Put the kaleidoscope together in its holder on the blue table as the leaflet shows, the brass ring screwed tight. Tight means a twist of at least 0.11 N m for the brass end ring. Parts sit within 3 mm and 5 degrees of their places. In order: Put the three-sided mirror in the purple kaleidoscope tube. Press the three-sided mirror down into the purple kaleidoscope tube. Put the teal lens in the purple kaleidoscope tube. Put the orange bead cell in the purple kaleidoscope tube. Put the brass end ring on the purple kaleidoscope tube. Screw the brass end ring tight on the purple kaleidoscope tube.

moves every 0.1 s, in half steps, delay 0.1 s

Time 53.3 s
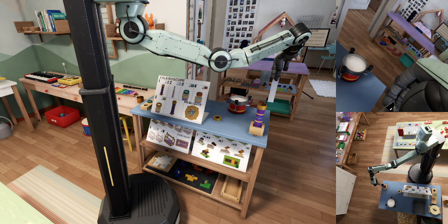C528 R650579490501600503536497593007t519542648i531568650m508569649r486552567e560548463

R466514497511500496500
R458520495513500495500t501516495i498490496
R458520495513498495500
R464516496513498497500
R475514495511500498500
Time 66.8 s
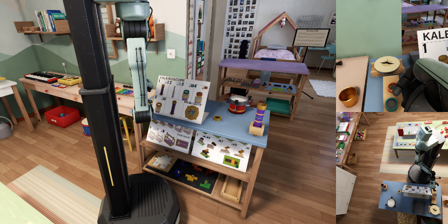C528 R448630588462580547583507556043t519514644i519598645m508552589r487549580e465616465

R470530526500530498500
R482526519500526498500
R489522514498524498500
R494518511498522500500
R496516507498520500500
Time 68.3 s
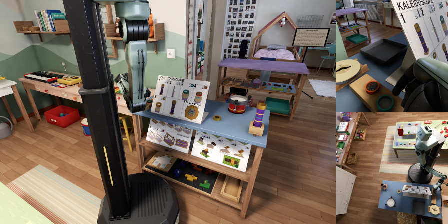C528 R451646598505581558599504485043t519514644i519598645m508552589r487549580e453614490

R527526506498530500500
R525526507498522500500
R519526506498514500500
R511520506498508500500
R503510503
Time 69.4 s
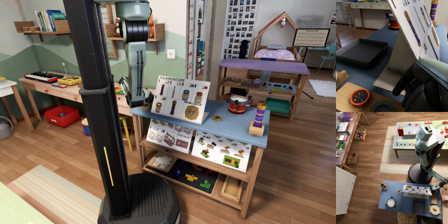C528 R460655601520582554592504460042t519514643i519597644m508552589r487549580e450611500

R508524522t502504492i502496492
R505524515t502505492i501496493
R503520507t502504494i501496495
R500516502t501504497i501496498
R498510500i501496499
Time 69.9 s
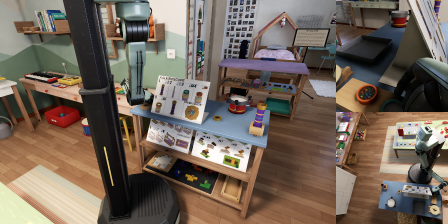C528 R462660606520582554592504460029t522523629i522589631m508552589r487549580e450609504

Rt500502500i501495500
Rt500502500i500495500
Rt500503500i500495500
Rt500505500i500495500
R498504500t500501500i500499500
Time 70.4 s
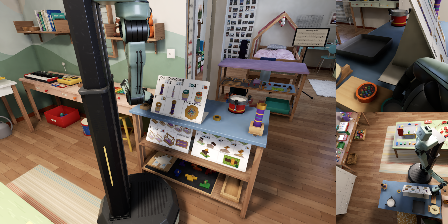C528 R462661606520582554592504460022t522526629i523582631m508552589r487549580e450609504

Rt501503499i501497499m500500499r500500499
Rt501506497i501494497m500499496r500500496
Rt500507497i501493497
Ri501492497m500500496r500500496
R500496500m500500496r500500497
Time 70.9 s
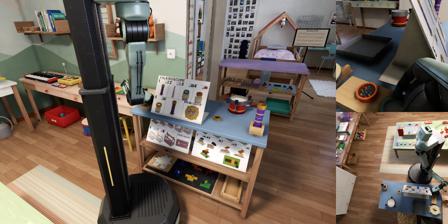C528 R462662606520582554592504460021t523527629i523583631m508552586r487549576e450609504

R500484500m500500496r500500497
R498470500m500500496r500500497
R498462500m500500496r500501497
R494456499500498500500
R488450499500492500500m500500497r500501497
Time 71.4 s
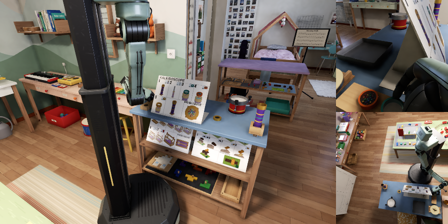C528 R462654606520582554592504460021t523527629i523583631m508552579r487549571e450610504

R478448499500484500500
R466452497500474498500m500501498r500501498
R461462492502468498500
R462470486502470500500m500502499r500502499
R469474481500472500500
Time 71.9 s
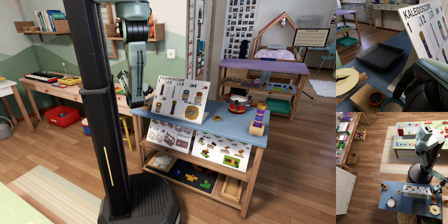C528 R454641604508582557598504480022t523527629i523583631m508553576r487551568e451611498

R478476477500476500500
R489476465500480500500
R505468448500486500500
R525464434
R545464424500504500500
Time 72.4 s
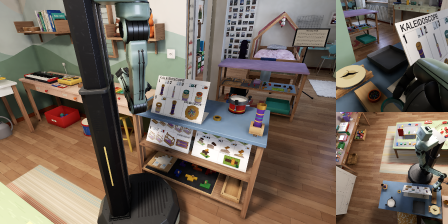C528 R452633594498582557600504499022t523527629i523583631m508554576r487552568e455615486

R560468423500510498500
R567472425500516498500
R575476428500518500500
R579480435500520500500
R587484439500520498500
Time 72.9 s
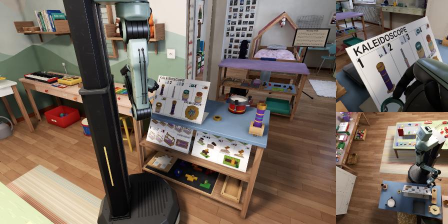C528 R470624574503582557599504488022t523527629i523583631m508554576r487552568e463616470

R590488444498520498500
R591490448498520498500
R595490451500518498500
R596492455500518498500
R595494457500518498500
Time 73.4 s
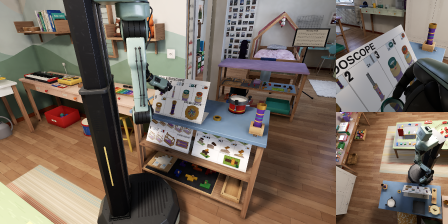C528 R498620558513582556596505471022t523527629i523583631m508554576r487552568e464616456

R595496459500516498500
R594496461500516498500
R592498461498516498500
R592498461498516498500
R592496461500516498500
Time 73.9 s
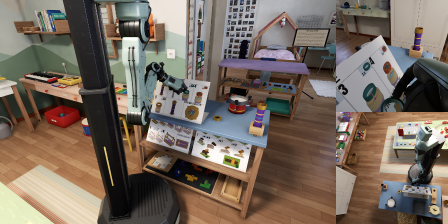C528 R525618547520582553591505459022t523527629i523583631m508554576r487552568e459615455

R591496458501514496500
R592496454501514496500
R595496451498514498500
R595494449498514498500
R595492447500514498500
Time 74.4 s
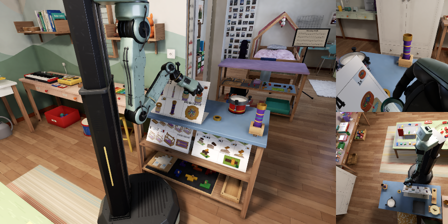C528 R550616535526582551586504449022t523527629i523583631m508554576r487552568e457616463

R594494445500514498500
R592492442498514498500
R591492440498514498500
R591492440500514498500
R593492438500512498500
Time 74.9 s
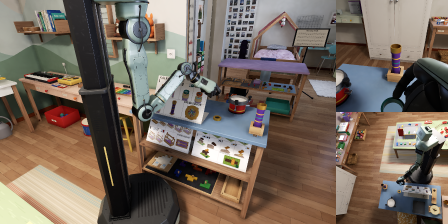C528 R573614521531582548581504441022t523527629i523583631m508554576r487552568e464616470

R591492438498512498500
R591492438498512500500
R591492438498512500500
R591494438498512498500
R591494438500512498500
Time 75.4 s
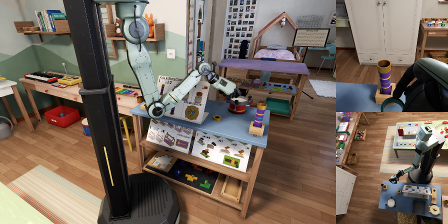C528 R598612504535582545575504434022t523527629i523583631m508554576r487552568e481615475

R591494438500512498500
R591498440500510500500
R590502444498510500500
R582506452498510498500
R567512463500508498500
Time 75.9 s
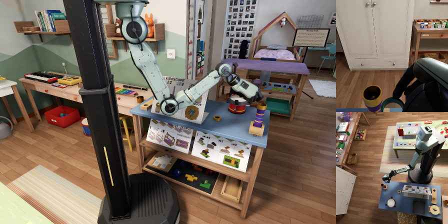C528 R623611489539582542570504428022t523527629i523583631m508554576r487552568e500609475

R548516478
R531518490500504498500
R515514497
hold
hold
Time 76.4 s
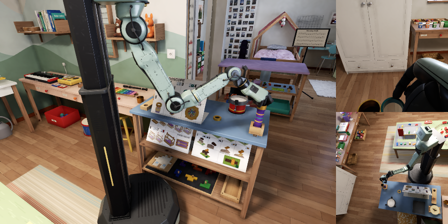C528 R633615485540582541567504426022t523527629i523583631m508554576r487552568e508606474

hold
R498502500
hold
R500502500
R500502498
hold
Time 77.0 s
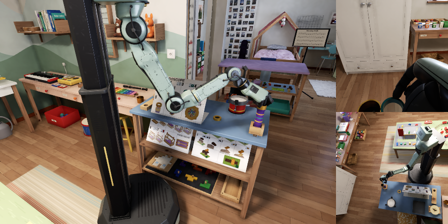C528 R633615485541582541567504426022t523527629i523583631m508554576r487552568e508606474

Rt498506498
hold
R498500502
R506502510495500503500
R520506521490500508500
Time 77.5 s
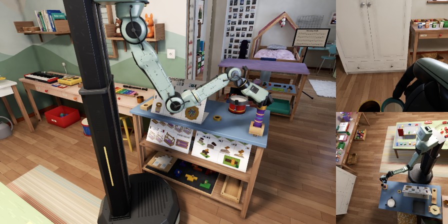C528 R634616486540583540567504426022t521527629i523583631m508554576r487552568e509606474

R530508531487500512500
R534508534487500514500
R527506528489500512500
R518504520492500509500
R508508512492500509500
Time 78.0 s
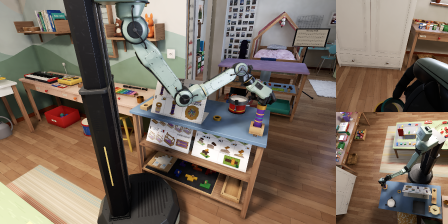C528 R641618493531590532567503426022t521527629i523583631m508554576r487552568e519599479

R501510504492500509500
R500508502495500505500
R502506502
R503504505
R503502505t501506497
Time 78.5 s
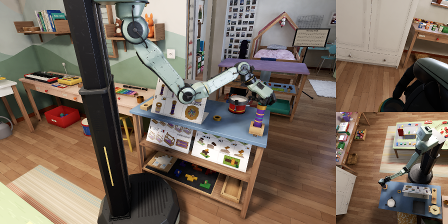C528 R643620494526592528567503426022t521527629i523583631m508554576r487552568e523596482

R502500502502500498500
R498502500505500495500
R495504497508500490500
R495506497514500485500
R493506496516500483500
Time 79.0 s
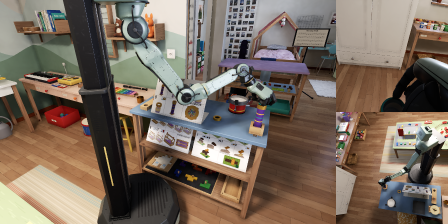C528 R643621495533588533567503426022t522527629i523583631m508554576r487552568e520599480

R493506494516500483500
R495506495509500488500
R495504497503500495500
hold
hold
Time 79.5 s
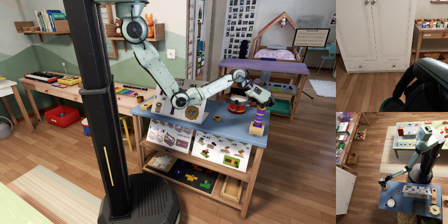C528 R643621494540583540567503426022t522527629i523583631m508554576r487552568e514602478

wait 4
R496498499
hold
R498500500
hold
Ri501493498
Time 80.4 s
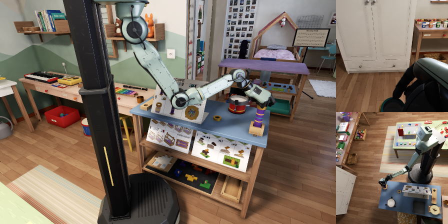C528 R643621494540583540567503426022t522527629i523583631m508554576r487552568e514602478

Rt500502499i500497499
Rt500499500i500500499
Ri500501500
Rt500498500
Rt500498500i500503500m500499502r500499502
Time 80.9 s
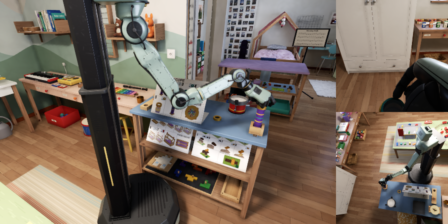C528 R643621494540583540567503426023t522527629i523584631m508554576r487552568e514602478

Rt499495501i499506500m500499506r500498506
Rt498493506i498509505m500498509r500497508
Rt497493509i498507508m500499509r500498508
Rt497496507i498506508m500500507r500499506
hold
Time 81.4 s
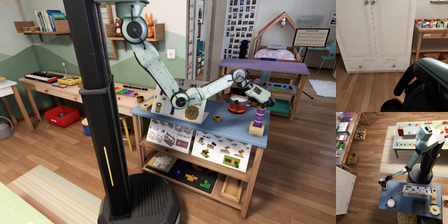C528 R643621494540583540567503426035t520519635i521593636m508552585r487549576e514602478

Rt499499501
Rm500500501r500500501
R498498500t502499500
R498496500
R496494499
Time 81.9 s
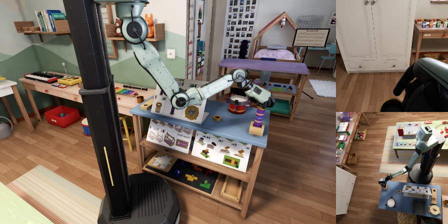C528 R643621494540583540567503426038t518517639i520596640m508552589r487549579e514602478

R496490499
R495480497
R490470492
R479466481502500498500
R471468473
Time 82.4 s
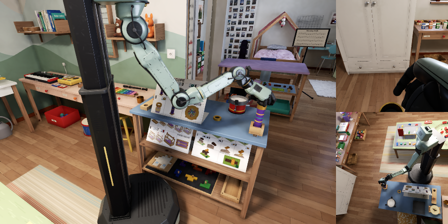C528 R642617493540583540567503426039t520517638i520596640m508552589r487549580e515602478

R476478478502500500500
hold
hold
hold
hold
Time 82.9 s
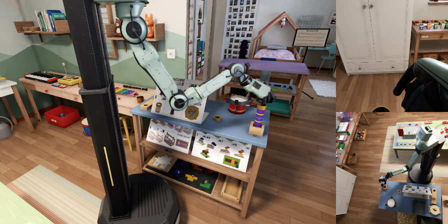C528 R638612489540582541567504426039t520517638i520596640m508552589r487549580e513603476

R496500499
R491498504t500498505i500502505
R476492517500498498500t500497506i500503505
R457486536500496498500
R438480552500494498500
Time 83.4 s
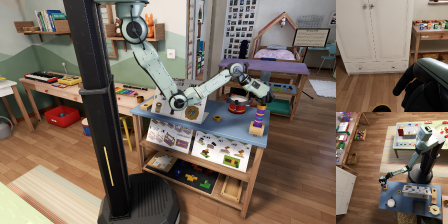C528 R636611491541582541568504426042t520514642i520598644m508552589r487549580e511604476

R426474560500494498500
R420474567500492498500
R419474571500492498500
R420476569500492498500
R417476570502492498500
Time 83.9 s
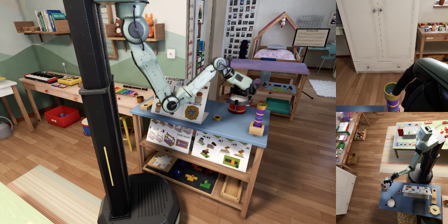C528 R614603509540580544572502431043t520514644i520599645m508552589r487549580e497610482

R417478572502490500500
R417478572500490500500
R419478573500492498500
R419482573502492498500
R418484574502490500500
